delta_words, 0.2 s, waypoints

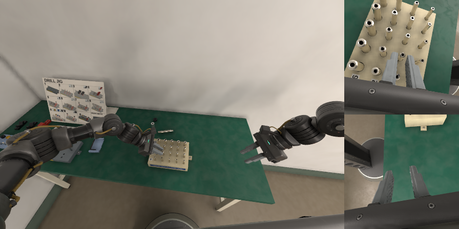R 304 514 246, -57 82 -4, -8 0 100, 30. L -62 643 337, 66 75 -3, -4 0 -100, 16. Base. Camera 725, 0 73 68, 100 0 0

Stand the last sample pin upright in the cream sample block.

R left 1 near 1 L left 52 up 47 near 22 tipaway 1 cw 6 tipleft 2 B500500500
